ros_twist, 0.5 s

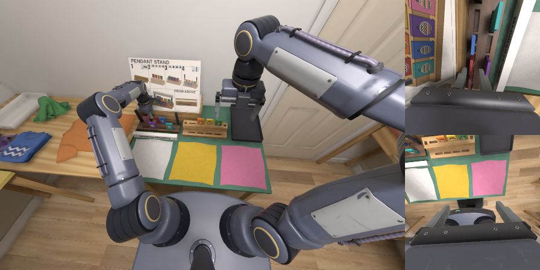R 370 -74 421, 0 0 -100, 0 -100 0, 110. L 631 393 106, 9 0 -100, -100 0 -9, 27. Base. Head 5 55. Camera 45 7 758, 57 5 -82, 9 -100 0

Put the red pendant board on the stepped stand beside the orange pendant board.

right_twist: {linear: {x: 0.000, y: 0.000, z: 0.000}, angular: {x: 0.00, y: 0.00, z: 0.00}}
right_gripper: {position: 0.110}
left_twist: {linear: {x: 0.000, y: 0.001, z: -0.052}, angular: {x: 0.00, y: 0.00, z: 0.00}}
left_gripper: {position: 0.027}
cmd_vel: {linear: {x: 0.000, y: 0.000}, angular: {z: 0.000}}
head: {pan: 0.00, tilt: 0.00}
